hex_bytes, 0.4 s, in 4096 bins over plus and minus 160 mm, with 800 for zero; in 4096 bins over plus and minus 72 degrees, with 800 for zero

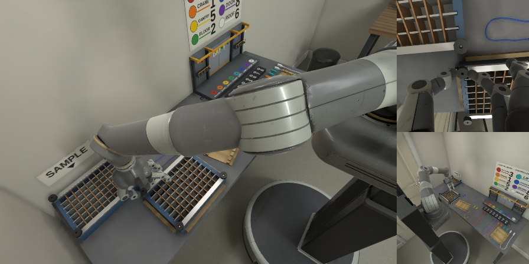R -251 688 319, -1 100 -1, 76 1 65, 20, tips 0 -24 175, 30 95 176, 0 20 177, -30 94 176. Base. Camera 1556, -6 77 64, 100 7 0

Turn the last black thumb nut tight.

7EC7F98027FB7FDB3DF9D800800800800800800800800800800800800800800800
